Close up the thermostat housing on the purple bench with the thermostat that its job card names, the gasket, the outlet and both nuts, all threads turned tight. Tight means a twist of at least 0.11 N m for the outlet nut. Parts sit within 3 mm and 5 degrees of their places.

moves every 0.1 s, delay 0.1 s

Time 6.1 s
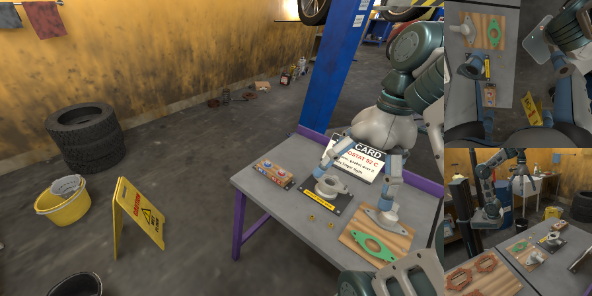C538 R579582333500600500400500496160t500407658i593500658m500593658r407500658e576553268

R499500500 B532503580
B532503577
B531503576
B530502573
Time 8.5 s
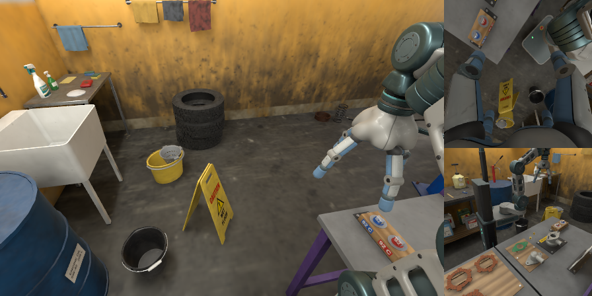C538 R579582333500600500400500495160t500407658i593500658m500593658r407500658e575553271

R501499499 B506501438
B507500433
B508500428
B508500424
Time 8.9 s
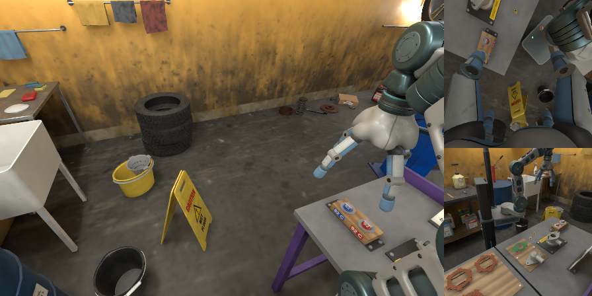C538 R579581333500600500400500496160t500407658i593500658m500593658r407500658e575553272

B508500420
B509500418
B509500416
B509500413
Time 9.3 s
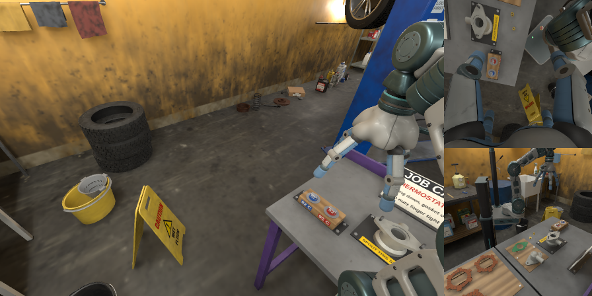C538 R579581333500600500400500496160t500407658i593500658m500593658r407500658e575553272

B509500412
B510500412
B510500412
B509500413
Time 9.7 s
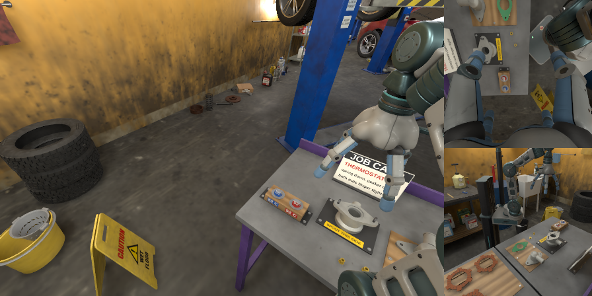C538 R579581333500600500400500496160t500407658i593500658m500593658r407500658e575553272

B509500414
B509500417
B509500419
B509500422
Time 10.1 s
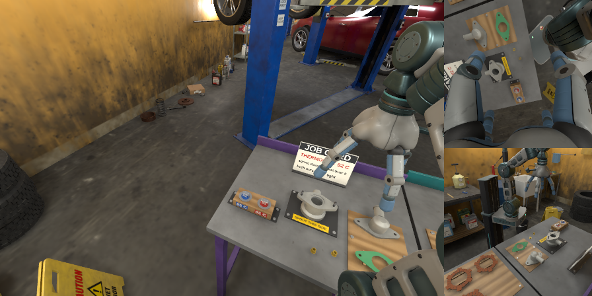C538 R579582333500600500400500496160t500407658i593500658m500593658r407500658e575553271

B508501425
B508501429
B507501435
B507501440
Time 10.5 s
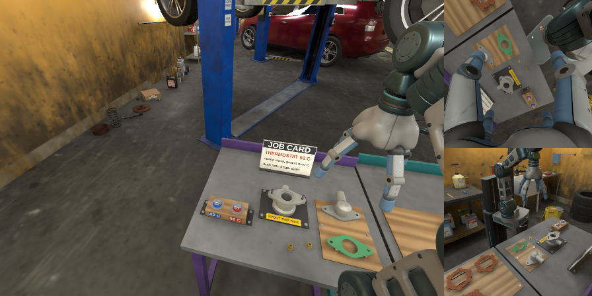C538 R579581333500600500400500496160t500407658i593500658m500593658r407500658e575553272

B506501445
B506501451
B505501458
B504501465
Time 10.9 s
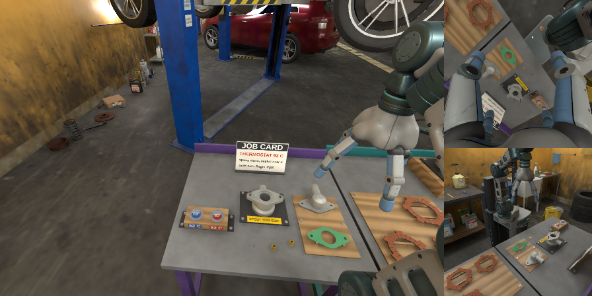C538 R579581333500600500400500496160t500407658i593500658m500593658r407500658e575553271

R499500500 B504501471
B503501479
B502501486
R500500500 B501501494
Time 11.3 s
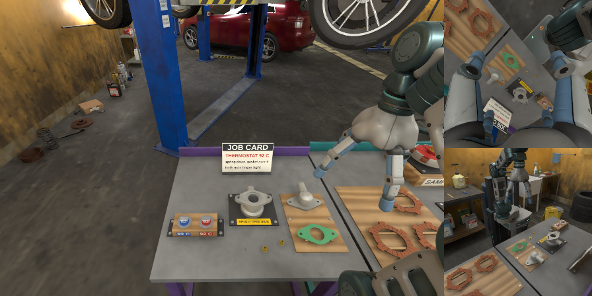C538 R579582333500600500400500496160t500407658i593500658m500593658r407500658e575553271

hold
hold
hold
R498501500t500501500i499500500m500499500r501500500 B500500500
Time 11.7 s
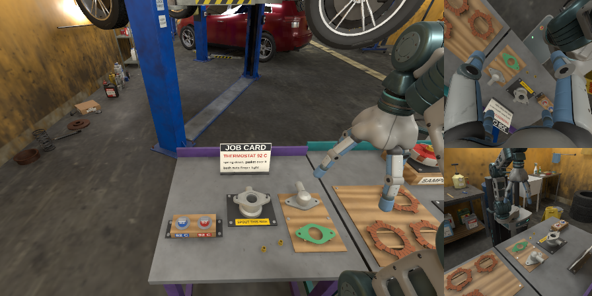C538 R579582333500600500400500496160t500407658i593500658m500593658r407500658e575553271

R490506502t500512500i488500500m500488500r512500500
R480513504
R470520506t500511499i489500499m500489499r511500499
R462525507t500511499i490500499m500490499r510500499
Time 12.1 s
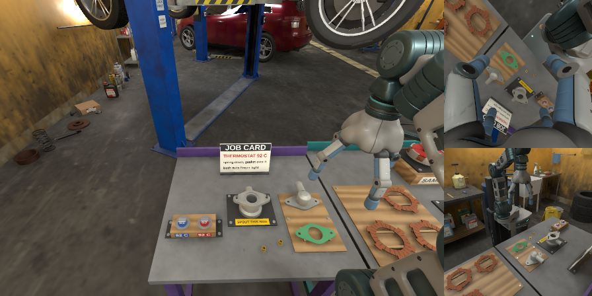C538 R573585334500600500400500496145t500418658i583500658m500583658r417500658e575553270

R458527507t500512500i489500500m500489500r511500500
R456528508t500513500i488500500m500488500r512500500
R456529508t500513500i488500500m500488500r512500500
R456529508500501501500t500512500i488500500m500488500r512500500
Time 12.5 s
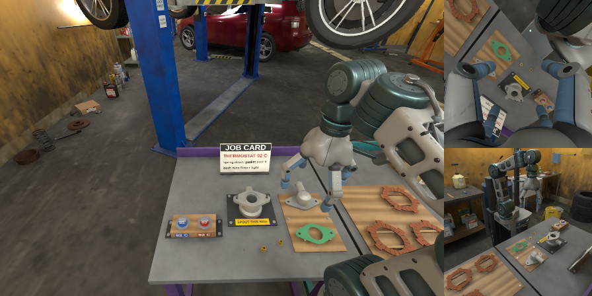C538 R556597337501600500400501496118t500433657i570500658m500570658r430500658e576554271

R456528508t500512500i488500500m500488500r512500500
R456528509t500512500i488500500m500488500r512500500
R456528509t500512500i488500500m500488500r512500500
R456528508t500512500i488500500m500488500r512500500
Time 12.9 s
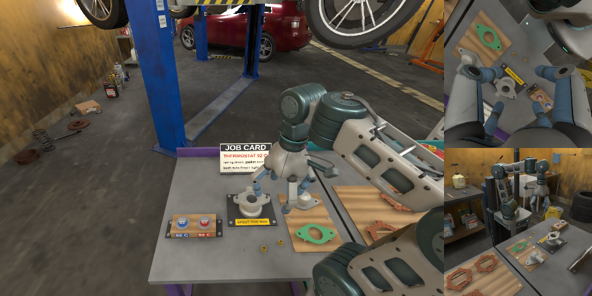C538 R537610341500600500400500497088t500448657i556500658m500556658r444500658e574554278

R456528508t500512500i488500500m500488500r512500500
R456529508t500512500i488500500m500488500r512500500
R456529508t500512500i488500500m500488500r512500500
R456528508500501501500t500505500i487500500m500487500r513500500
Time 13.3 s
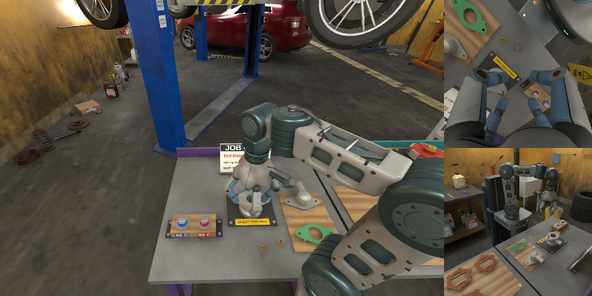C538 R518622344501600500400501497059t500464658i542500658m500542658r458500658e567553289

R456528509t500505500i493500500m500493500r507500500
R457529509i494500500m500494500r506500500
R458528508t500504499i496500498m500496498r504500498
R461525508t500509497i486500495m500486495r514500495
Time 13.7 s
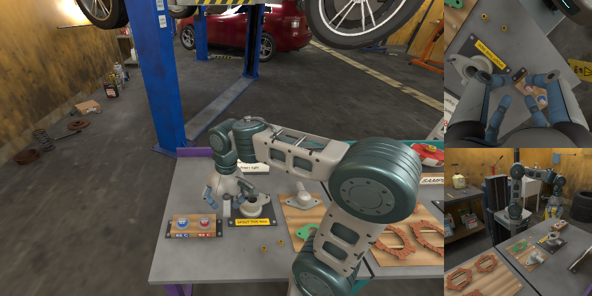C538 R500634347501600499400500497042t500470657i532500658m500532658r468500658e554553300

R467521507t500500501i498500500m500498500r502500500
R473518506t500497501
R479513504
R485509503i503500501m500503501r497500501
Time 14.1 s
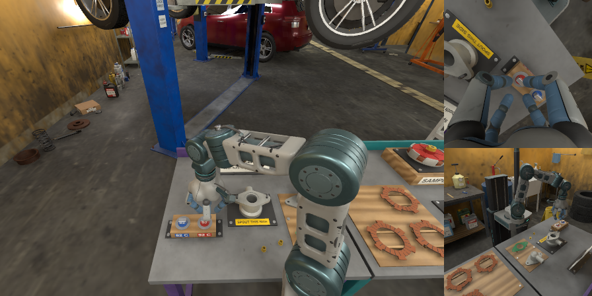C538 R487643350500600499400500497037t500471657i528500657m500528657r472500657e542554308

R492505502501500500500
hold
hold
hold
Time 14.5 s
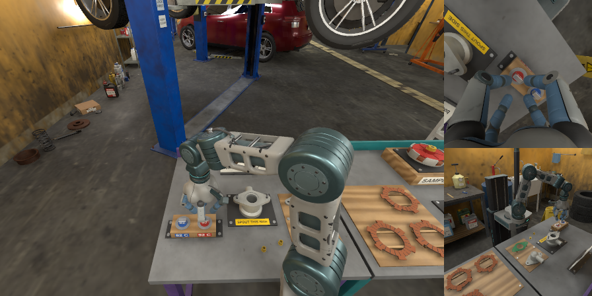C538 R484645350500600500400500497040t500470657i529500657m500529657r471500657e538555310

R501507500
R501515500
R500521500
R500522500e496506506
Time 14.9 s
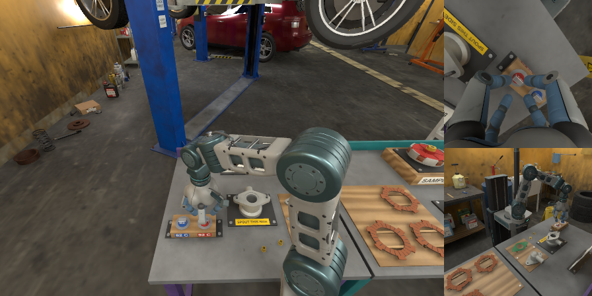C538 R484649351500600500400500497040t500470657i529500657m500529657r471500657e537555310

R500520500
R501516500
R500513500
R500511500
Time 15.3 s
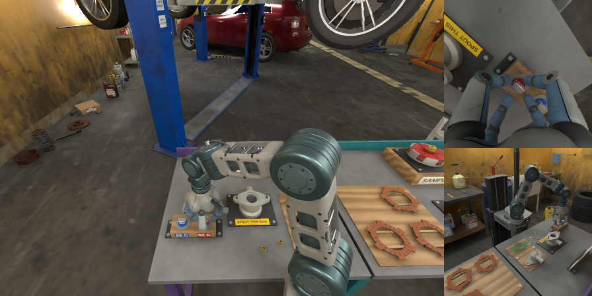C538 R484657351500600500400500497040t500470657i529500657m500529657r471500657e535557313

R500506500
hold
hold
Rt500505500i495500500m500495500r505500500
hold
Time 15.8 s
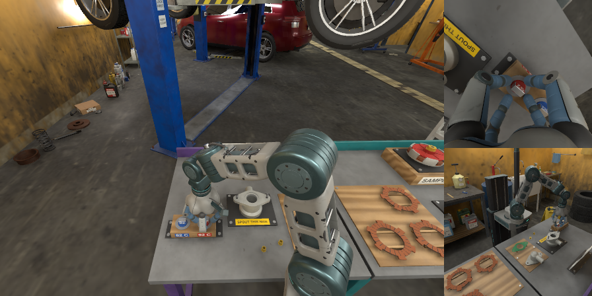C538 R484659351500600500400500497040t500470657i529500657m500529657r471500657e534558313

Rt500505500m500495500
Rt500505500i495500500m500495500r505500500
Rt500505500i495500500m500495500r505500500
Rt500505500i495500500m500495500r505500500
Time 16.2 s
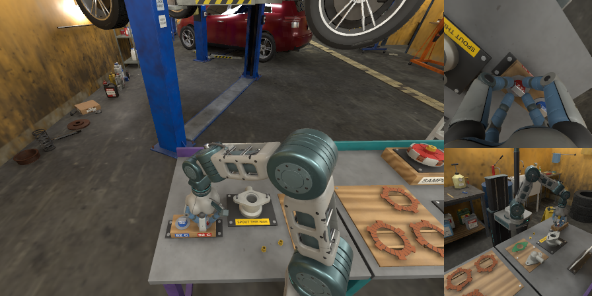C538 R484659351500600500400500497028t500476657i524500657m500524657r476500657e534558313

Rt500500499i495500500m500500499r505500500
Rt500499499i495500500m500500499r505500500
Ri495500500r505500500
Ri495500500r505500500
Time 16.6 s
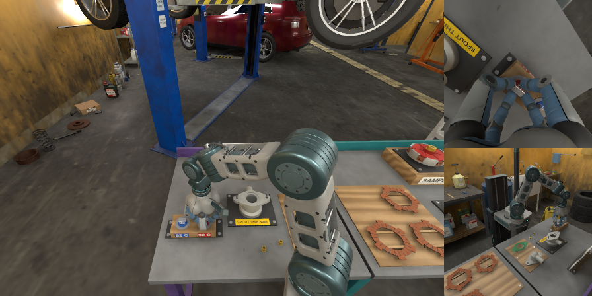C538 R484659351500600500400500497026t500477657i518500657m500523657r482500657e534558313

Ri495500500r505500500
Ri499500499r501500499
Rt500507497i488500493m500489495r512500493
Rt500514493i479500486m500478489r521500486
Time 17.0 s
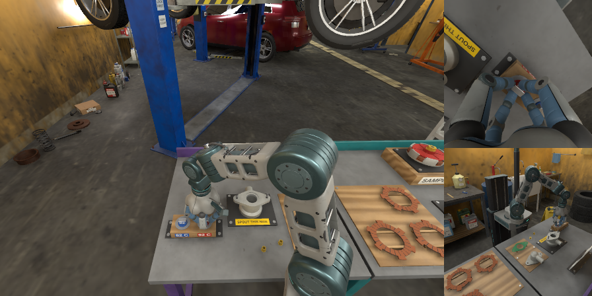C538 R484659351500600500400500497027t500477657i515500658m500523657r485500658e534558313

Ri480500488m500480490r520500488
Rt500511495
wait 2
R500488500
R501475500
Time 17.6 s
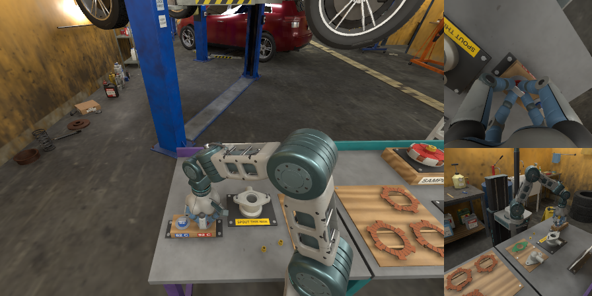C538 R484659351500600500400500497022t500479656i514500657m500521656r486500656e534558313

R503462501
R507456503t500512494i480500488m500480489r520500488
R520461509t500514493i477500486m500477487r523500486
R534472516t500516492i474500483m500474485r526500483
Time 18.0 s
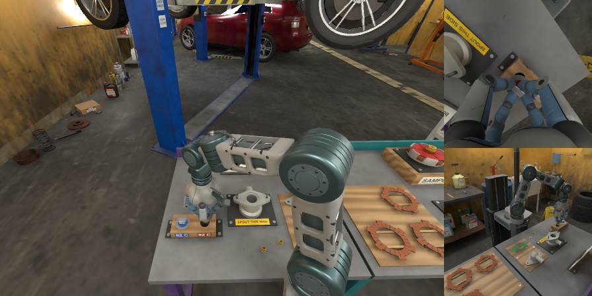C538 R485645351500600500400500497022t500479656i514500656m500521656r486500656e539555310

R543483521i473500482m500473484r527500482
R547491522
R548495522
R548496522
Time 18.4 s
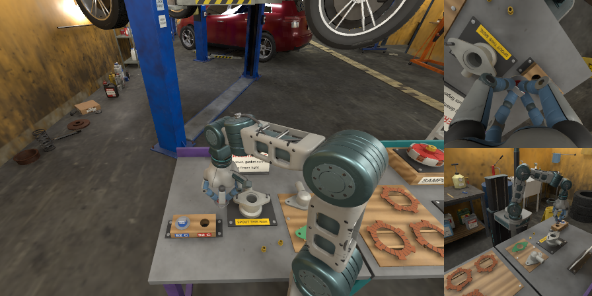C538 R502636359500600500400500497022t500480656i513500656m500520656r487500656e549554307

R546497522
R543499521
R535505517
R525511512
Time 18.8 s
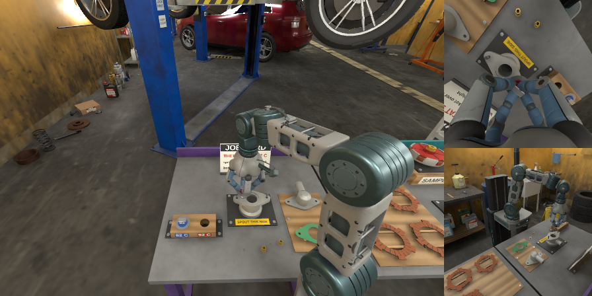C538 R521635368500600500400500497022t500480656i513500656m500520656r487500656e555554307

R513516506
R504516502
R500510500
hold
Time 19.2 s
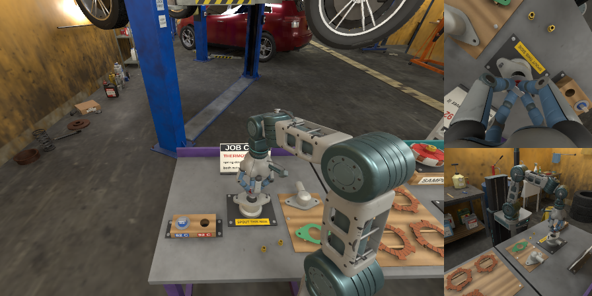C538 R528641372500600500400500497022t500480656i513500656m500520656r487500656e557555309

hold
hold
R500504500
R500509500
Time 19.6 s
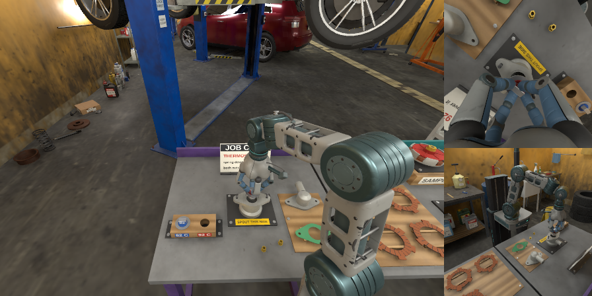C538 R528642372500600500400500497022t500480656i513500656m500520656r487500656e557555309

R501513499
R501513499
R500512499
R500511500
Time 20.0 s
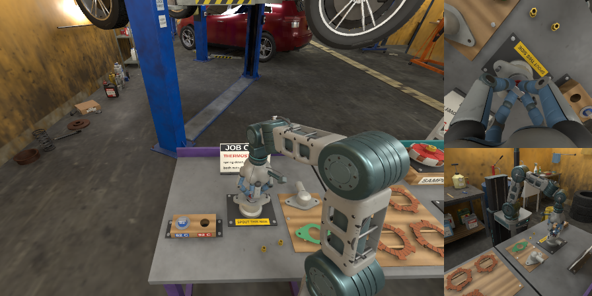C538 R528647371500600500400500497022t500480656i513500656m500520656r487500656e556556310

R500510500
R500507500
R500504500
hold
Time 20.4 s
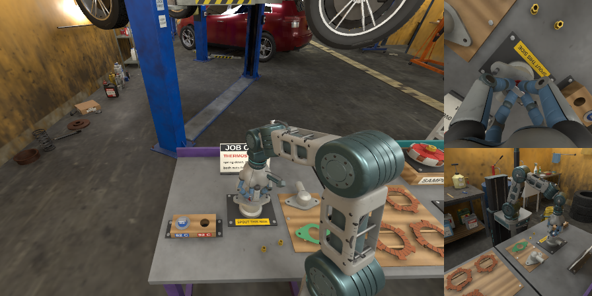C538 R528651371500600500400500497022t500479656i513500656m500520656r487500656e556556311

hold
Rt500508496i486500492m500486493r514500492
Rt500499500i499500500m500499500r501500500
Rt500498500i502500500m500502500r498500500
Rt500496500i504500500m500504500r496500500
Rt500491500i515500500m500509500r485500500
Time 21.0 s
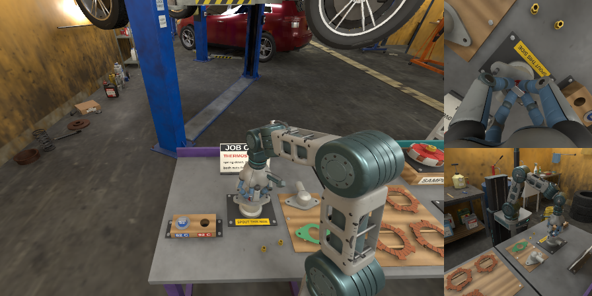C538 R528651371500600500400500497026t500477656i515500657m500522657r485500657e556556312

Rt500490501i517500500m500510500r483500500
Rt500496501i512500500m500505500r488500500
Ri505500501m500501501r495500501
R500493500
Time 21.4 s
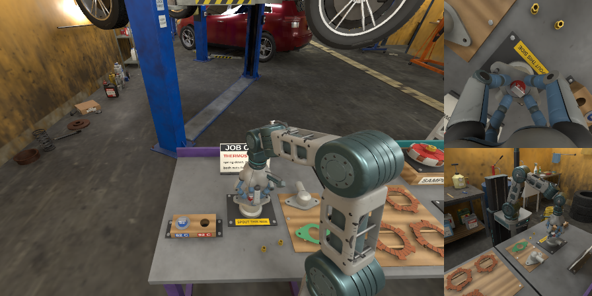C538 R528651371500600500400500497043t500469657i530500657m500531657r469500657e556556312

R500481500500499500500
R507472497500495500500t500487500i513500500m500513500r488500500
R519471490500490500500t500475501i524500500m500525500r476500500
R533481483500486500500t500476500i524500499m500525499r476500499
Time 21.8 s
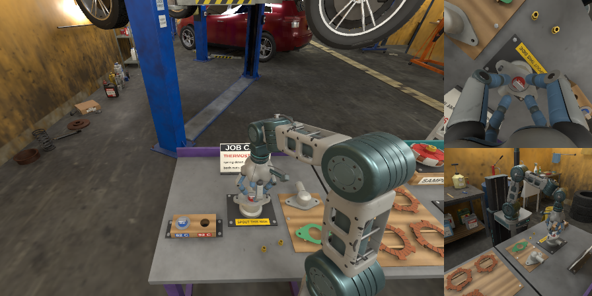C538 R531643370500600500400500492054t500463657i537500658m500536658r463500658e557555308

R543497478499483500500i516500499m500517499
R548509477499481500500
R549513476500479500500t500498500m500503500r497500500
R548514475500479500500
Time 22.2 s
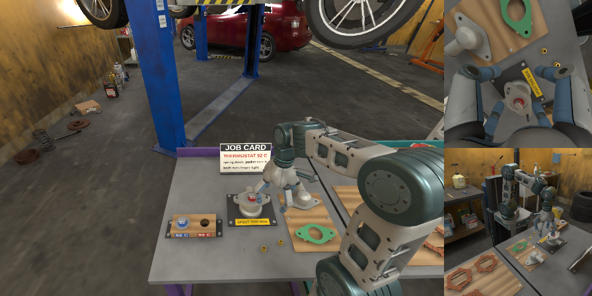C538 R549642361500600500406500467095t500443657i557500657m500557657r443500657e566553297

R548514475500479499500
R547514477500480499500
R546513478500482500500
R541513480499485500500
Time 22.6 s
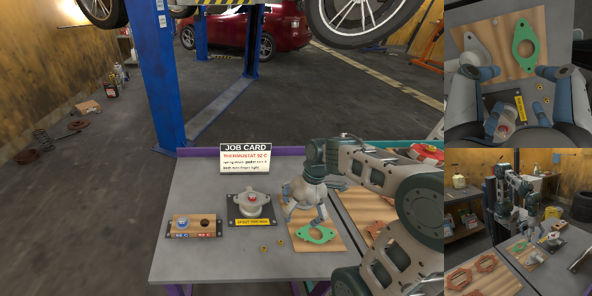C538 R569648351500600500420500440096t500443657i557500657m500558657r442500657e574553287

R535513483500489499500
R525513487500492499500
R517512491500495499500
R509509495500497500500
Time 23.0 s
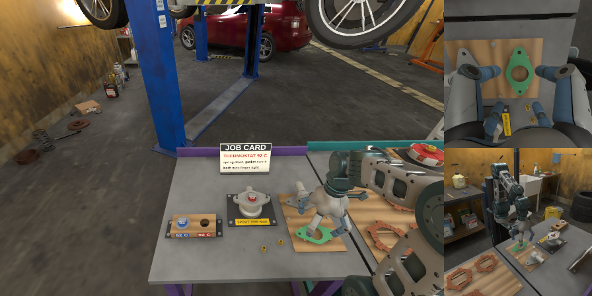C538 R582654345500600500430500429096t500443657i557500657m500558657r442500657e577553282

R504504498
hold
hold
hold
R500508501t500502500i497500500m500497500r503500500e504501505
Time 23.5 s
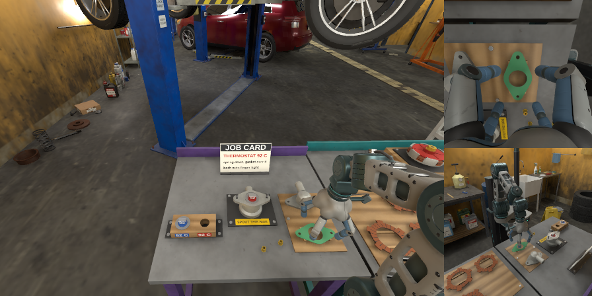C538 R584655344500600500431500428096t500443657i557500657m500558657r442500657e578553282

R500517501t500504500i494500500m500494500r506500500
R500523500t500502500i497500500m500497500r503500500
R500524500t500504500i494500500m500494500r506500500
R500522500t500501500i501500500m500500501r499500500
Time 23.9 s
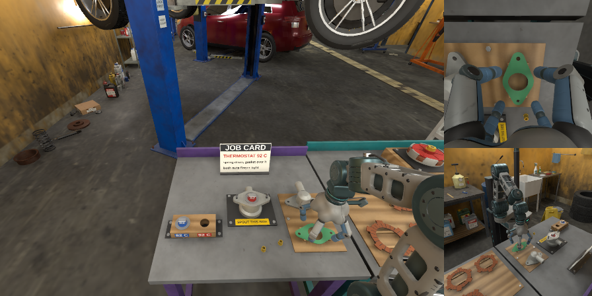C538 R584662344500600500431500428089t500445657i554500657m500554657r446500658e579554286

R500518500i501500500m500501500r499500500
R500511500t500499500m500502500
hold
hold
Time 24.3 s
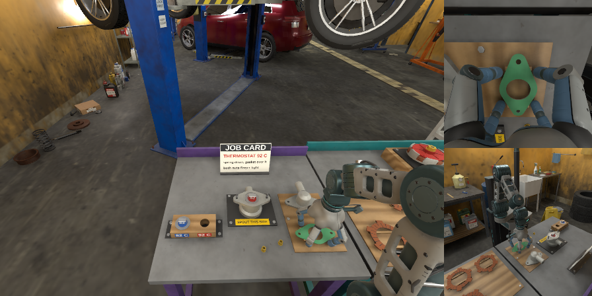C538 R584669344500600500431500428088t500447657i553500657m500554658r446500658e580555291

Rt500505500i495500500m500495500r505500500
hold
Rr505500500
Rt500505500i495500500m500495500r505500500
Rt500501500i500500501m500495500r505500500
Rt500501500i498500500m500497500r503500500
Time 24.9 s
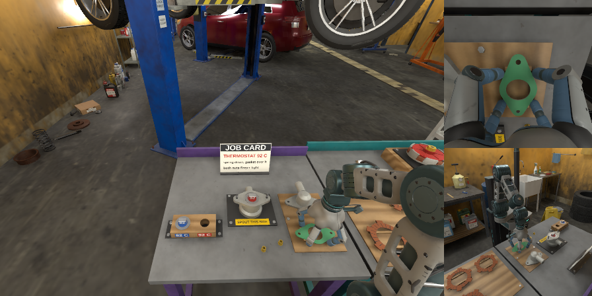C538 R584669344500600500431500428080t500451658i550500658m500550658r451500658e580555291

Rt500503499i494500499m500494499r505500499
hold
hold
Rr505500499
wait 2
R500490500
R498478500
R492467504
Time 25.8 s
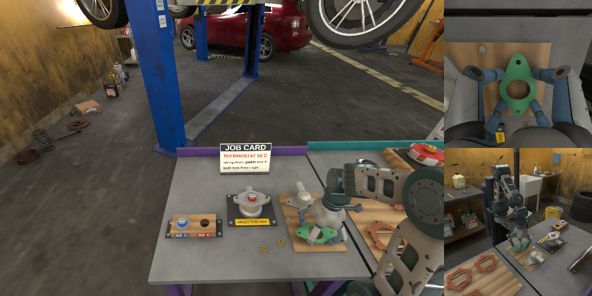C538 R584666344500600500431500428079t500452657i550500657m500549657r451500657e579555290

R483464508
R472468515
R463475519
R457481521
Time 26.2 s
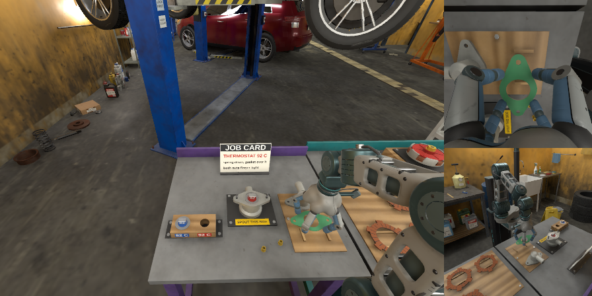C538 R575652349500600501431500428079t500452657i550500657m500549657r451500657e577553284

R456484522
R456484522
R456484522
R456485522500500500500
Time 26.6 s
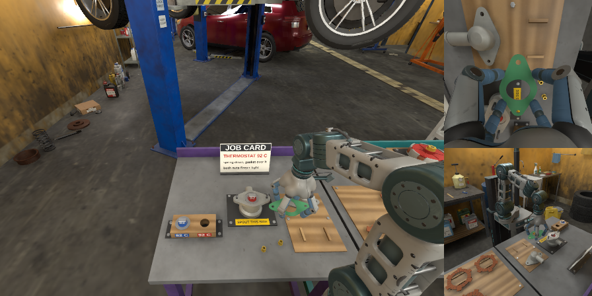C538 R556645358500600500431500428079t500452657i550500657m500549657r451500657e572553291

R457485521
R459486520
R462489519
R467495516
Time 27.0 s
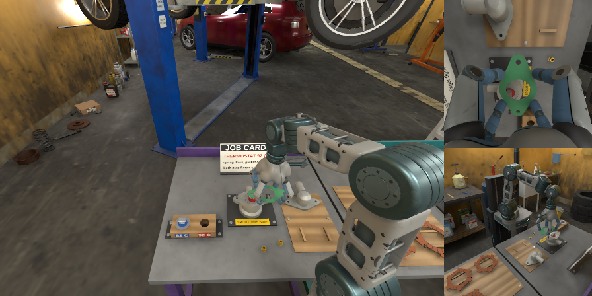C538 R539639366500600500431500428079t500452657i550500657m500549657r451500657e564554300

R473500514
R483505509
R492508504
R497507501
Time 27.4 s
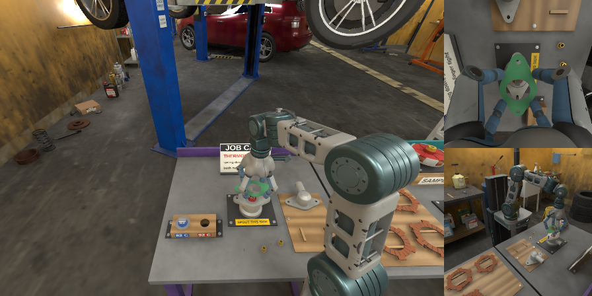C538 R529640371500600500431500428079t500452657i549500657m500549657r451500657e558555308

hold
R499501500
hold
R501500500
hold
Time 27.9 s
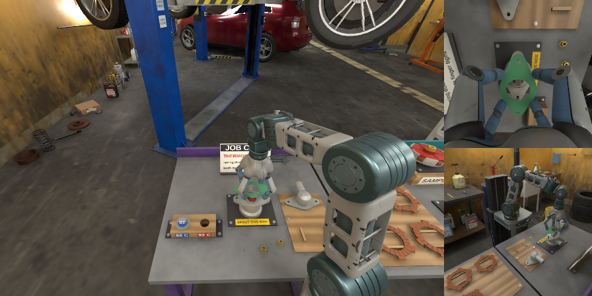C538 R528641371500600500431500428079t500452657i549500657m500549657r451500657e557555309

hold
hold
R500505500
R500510500
R500513501
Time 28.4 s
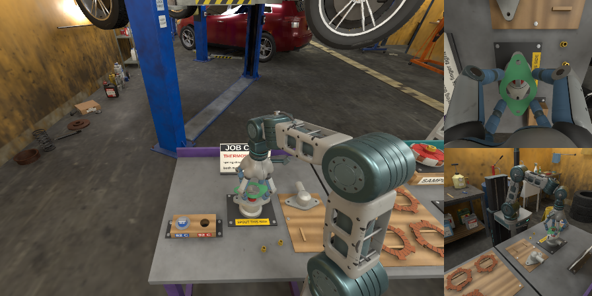C538 R528642371500600500431500428079t500452657i549500657m500549657r451500657e557555309

R500514500
R501515500
R501513500
R500512500
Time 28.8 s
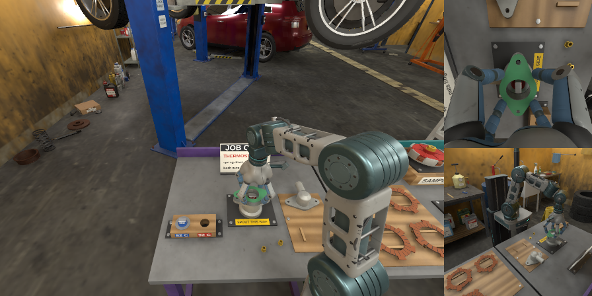C538 R528648372500600500431500428079t500452657i549500657m500549657r451500657e557556311

R500511500
R500510500
R500508500
hold
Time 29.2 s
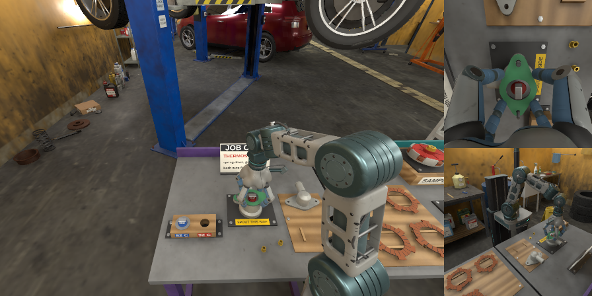C538 R528653372500600500431500428079t500452657i549500657m500549657r451500657e556557312

hold
R500500500
hold
Rt500502500i496500499m501496499r504500499
Rt500501500i499500500m500499500r501500500
Rt500499500i501500500m500501500r499500500
Rt500497500i503500500m500503500r497500500
Rt500495500i505500500m500505500r495500500
Rt500494500i506500500m500506500r494500500
